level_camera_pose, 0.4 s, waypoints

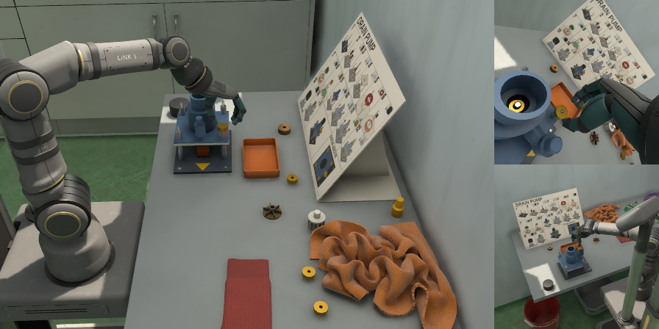R -60 680 995, 0 100 0, 98 0 20, 32, tips 11 17 104, 18 61 105, 3 62 105. Base. Camera 809, -1 63 77, 100 1 0
R485670499500600500598500520032t500500500i500500500m500500500 B500500500

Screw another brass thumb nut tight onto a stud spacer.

R501673461500600500600500508036t501498499i499502499m500502500
